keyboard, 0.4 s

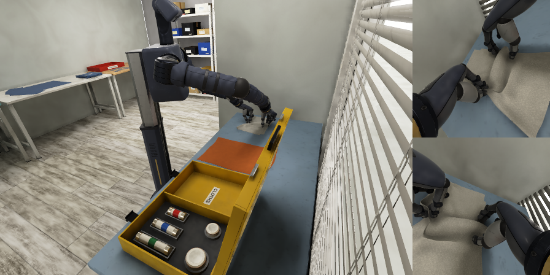R 353 600 1233, -6 100 8, 72 -1 69, 45, tips 15 17 124, 24 77 125, 6 77 125, -10 40 66, -22 39 60. L 252 607 1306, 6 99 -13, -95 1 -32, 0, tips 15 -39 125, 25 -50 126, 5 -56 123, -10 -43 56, -22 -42 51. Base. Camera 622, -3 48 88, 100 7 0

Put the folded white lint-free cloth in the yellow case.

R> f9
